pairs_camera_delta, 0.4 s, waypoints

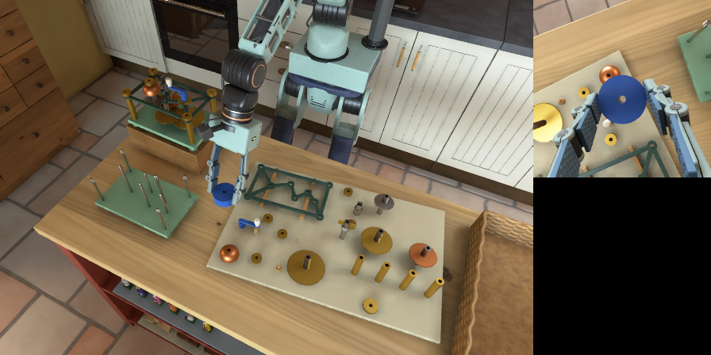R -96 27 847, -19 83 52, -86 -39 31, 55. Base. Camera 1703, 1 -63 -77

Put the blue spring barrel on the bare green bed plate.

position x=-133 y=-50 z=+27 rotation rx=-0.2 ry=+10.0 rz=+12.7 grip=-9 | base forward=+0 left=+0 turn_left=+0.0
